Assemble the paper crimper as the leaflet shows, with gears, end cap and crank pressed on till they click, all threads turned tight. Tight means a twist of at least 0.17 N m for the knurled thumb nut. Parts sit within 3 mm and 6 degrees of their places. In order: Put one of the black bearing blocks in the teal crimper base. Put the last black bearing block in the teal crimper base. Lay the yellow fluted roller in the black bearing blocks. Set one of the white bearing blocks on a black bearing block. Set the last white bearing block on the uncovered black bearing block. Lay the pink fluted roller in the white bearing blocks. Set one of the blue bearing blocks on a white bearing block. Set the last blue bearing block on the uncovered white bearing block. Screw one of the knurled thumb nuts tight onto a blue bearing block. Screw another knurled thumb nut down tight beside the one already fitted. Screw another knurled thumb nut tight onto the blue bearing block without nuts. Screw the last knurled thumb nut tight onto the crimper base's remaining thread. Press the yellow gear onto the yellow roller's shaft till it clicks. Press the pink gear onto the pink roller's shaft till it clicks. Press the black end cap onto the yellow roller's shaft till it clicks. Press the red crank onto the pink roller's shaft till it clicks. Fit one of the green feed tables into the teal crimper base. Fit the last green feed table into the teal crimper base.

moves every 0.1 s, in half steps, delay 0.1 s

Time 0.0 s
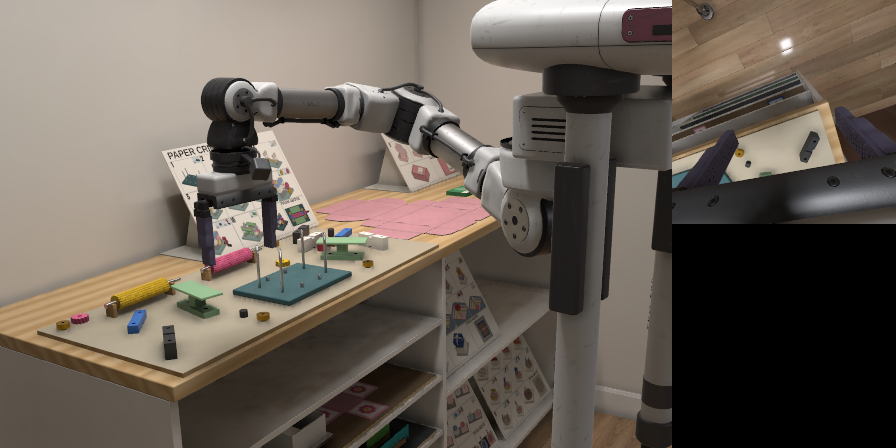C514 R461582538499600500431500427110e532538593

hold
B502498501
B508493503
B516487505
B524480508
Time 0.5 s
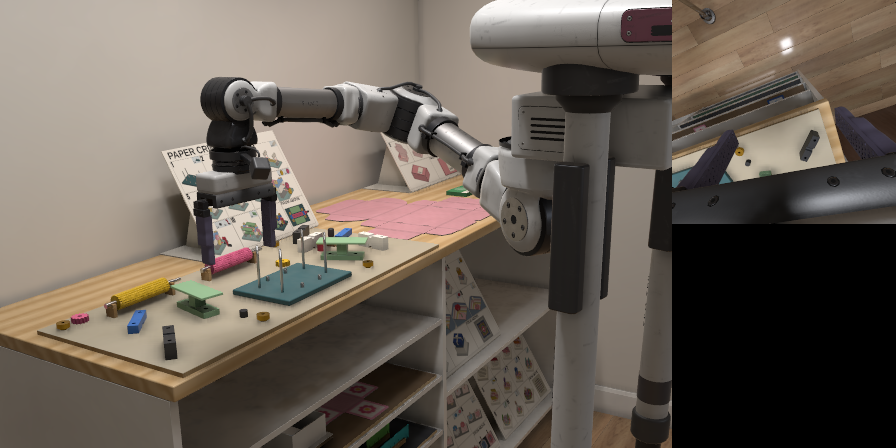C514 R460582542499600501432500426110e530538596

B531474511
B537469513
B542466514
B545463516
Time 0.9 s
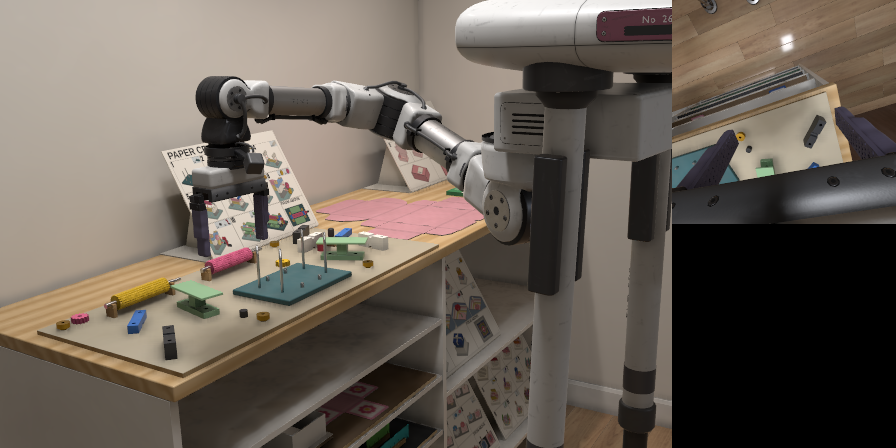C514 R456582555499600500435500424110e523538613

B548461517
B549460517
B548460516
B546461516
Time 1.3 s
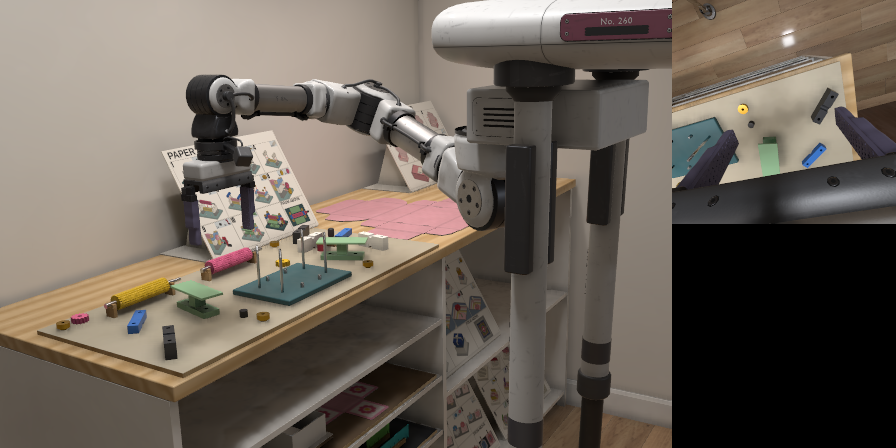C514 R448582573499600500439500421110e513538634

B543464515
B539468514
B533473512
B527478509
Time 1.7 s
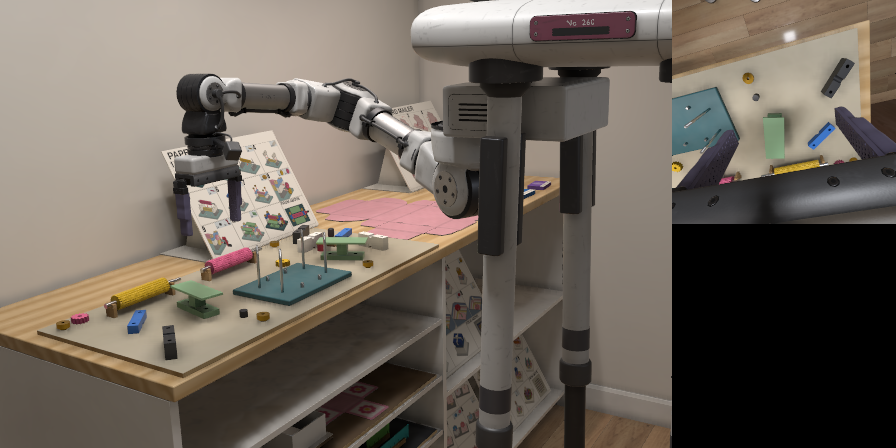C514 R441582588499600500442500419110e503538652

B519484507
B511491504
hold
hold
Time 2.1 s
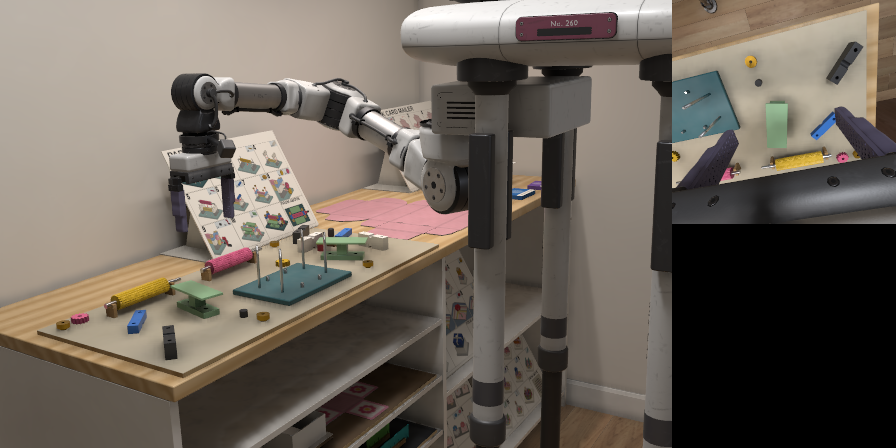C514 R439582593499600500443500418110e500538657

hold
hold
hold
hold
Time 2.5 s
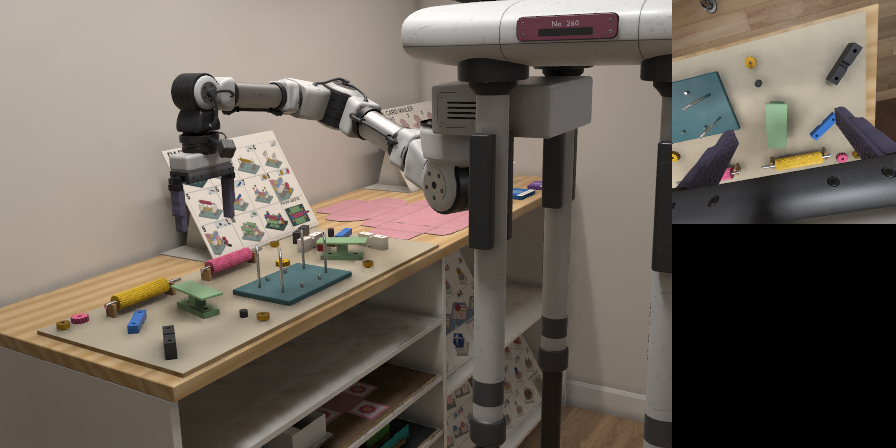C514 R439582592499600500443500418110e500538657

hold
R491520481500484500494
R482540460500466500500
R473558441500454500500
R468566431500446500500
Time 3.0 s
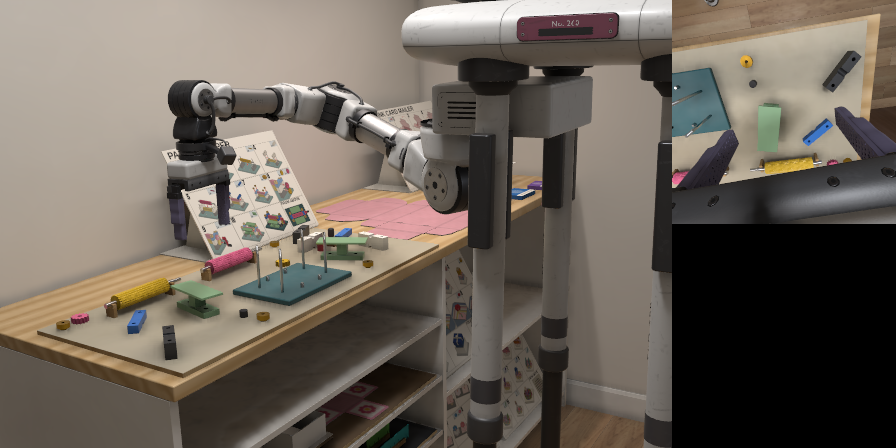C514 R436588587499600500457500410109e493543653

R467572425500442500500
R466572427500440500500
R468572428500442500500
R470570432499446502500
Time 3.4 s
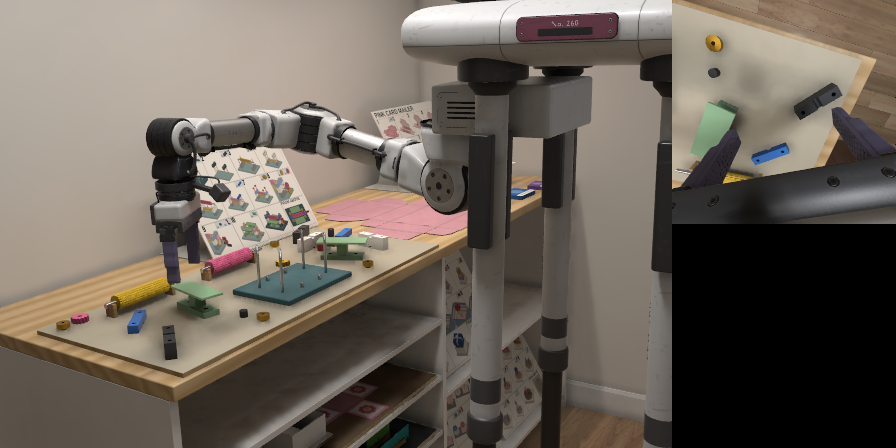C514 R429603571500600500499500400104e480552642

R479562451499460502500
R488550472500478500500
R495528489500490500500
R498510499
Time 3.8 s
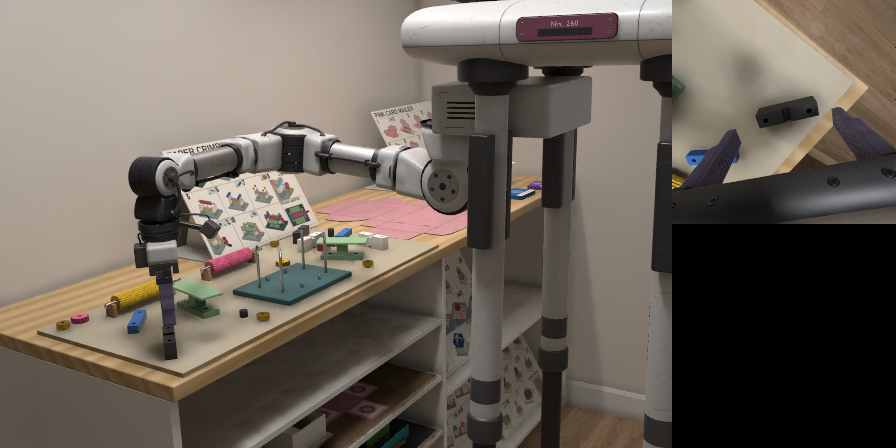C514 R425615562500600501525501403104e475558636

hold
hold
R498522499499502502500
R497544498
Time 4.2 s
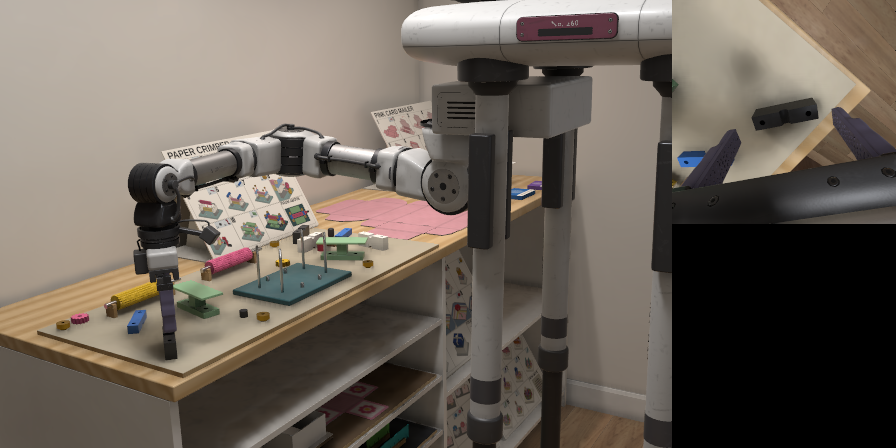C514 R425616562500600500525501403104e475559636

R498552499
R498542499500502500460
R501526498500502500460
R500510500499500502460
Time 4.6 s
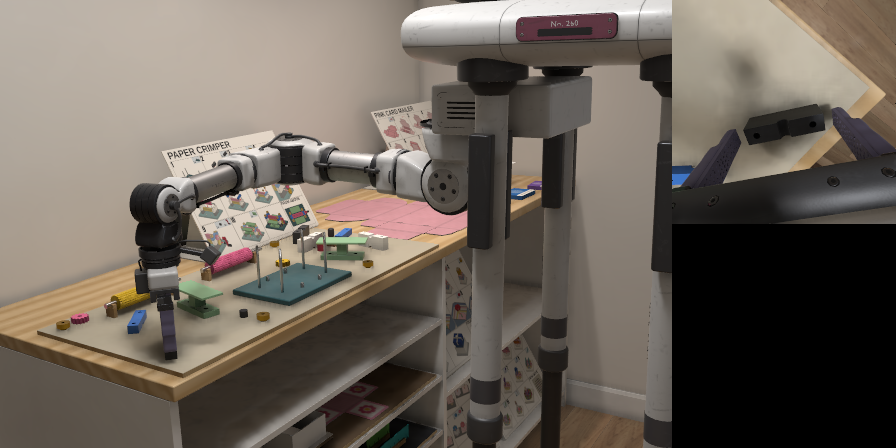C514 R424626562500600500524500403103e475563636

R500502500499500502460
R500500500500500500460
R500500500501500498490
R500500500500500500490
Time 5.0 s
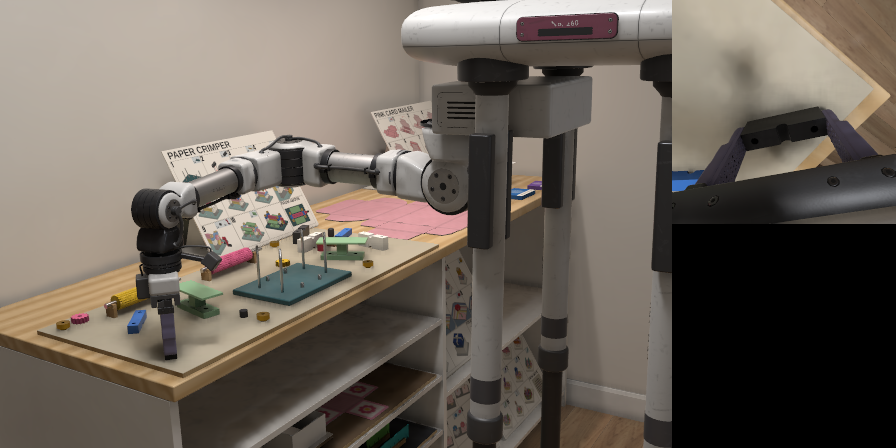C514 R424627562499600500524500403083e475563636

R500500500500500500490
hold
hold
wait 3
R504474505500506500500
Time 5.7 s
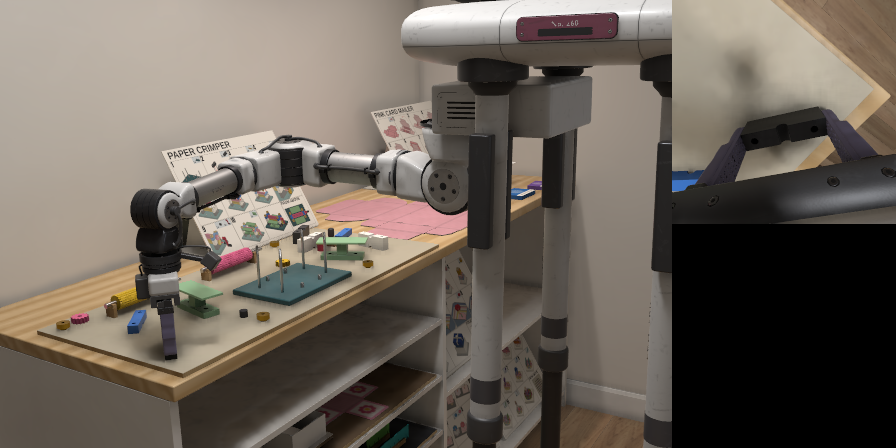C514 R424627562499600500524500403083e475563636

R508452516500516500500
R523446541500540500500
R537454566500568500500
R544462580500582500500
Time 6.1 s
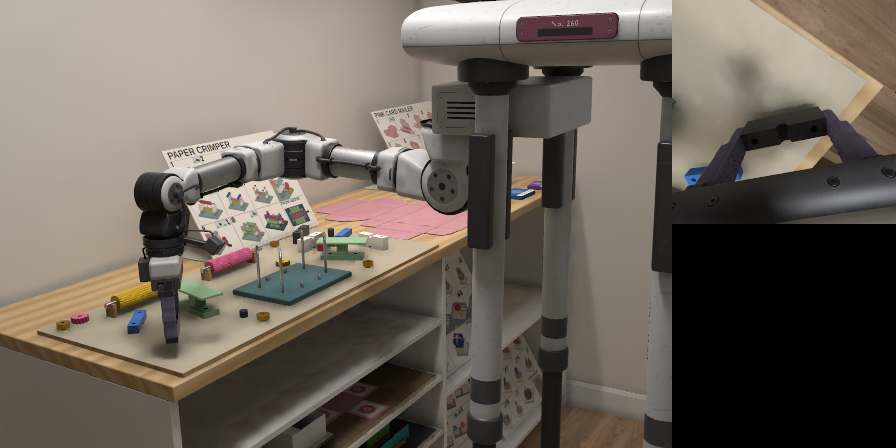C514 R428618568499600500502500400083e481557644

R546466584500586500500
R546466584500588500500
R547468582500588500500
R547468582498588499500
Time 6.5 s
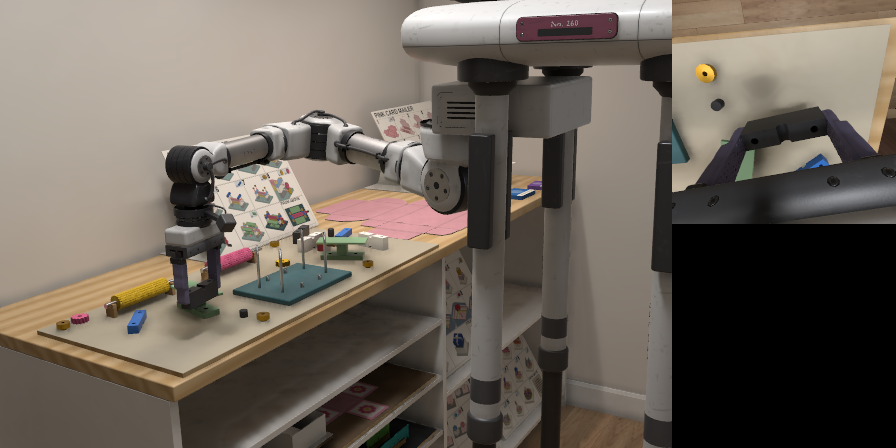C514 R438610586498600500442499419083e496551658

R546468584500588497500
R546468584500588497500
R546466584500588500500
R547468582500588500500
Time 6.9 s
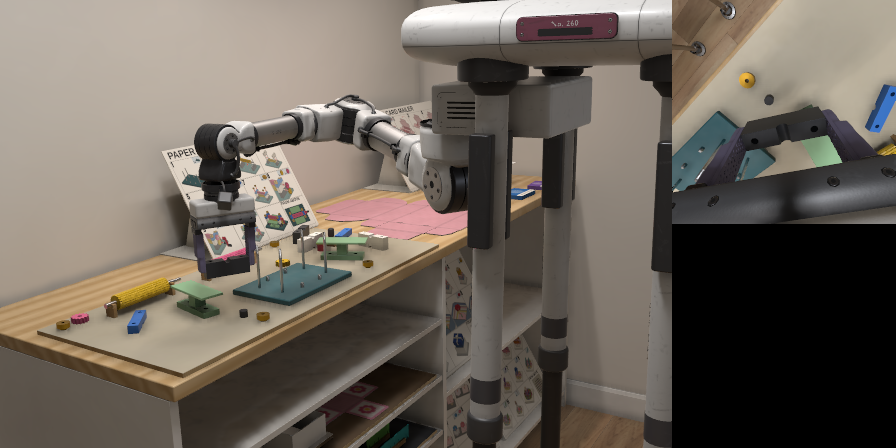C514 R449603606499600500402499480083e515544668

R547468582501588498500
R545468581501586498500
R543472577500582500500
R533492560500562500500
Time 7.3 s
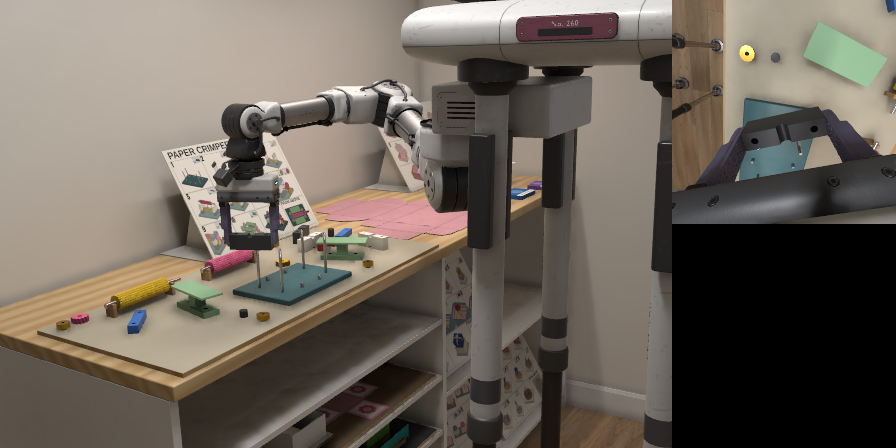C514 R458597621499600501406499535083e534538673

R521512537501538498500
R508516516501516498500
hold
R500500500500500500500
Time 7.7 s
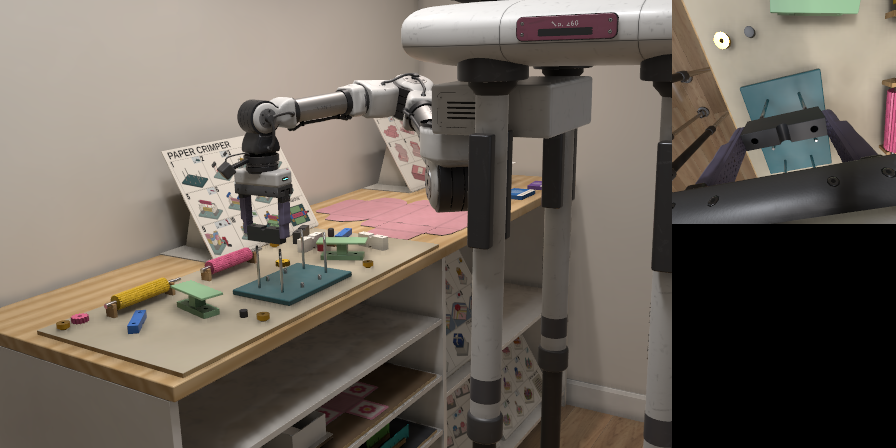C514 R462598628500600501418499557083e539537674

hold
hold
R501502498
R503506500500502500500
R503510500
